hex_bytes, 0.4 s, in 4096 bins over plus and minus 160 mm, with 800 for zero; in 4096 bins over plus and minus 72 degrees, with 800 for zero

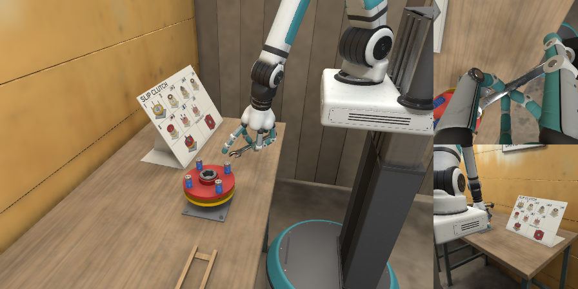R 99 471 778, -11 99 13, 64 17 -75, 15, tips 0 -16 133, 97 -32 141, 9 12 132, -9 12 132, -97 -32 141. Base. Camera 591, -2 51 86, 100 4 0

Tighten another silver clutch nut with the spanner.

7767857838197D8705FFA800800800800800800800800800800800800800800800800800800
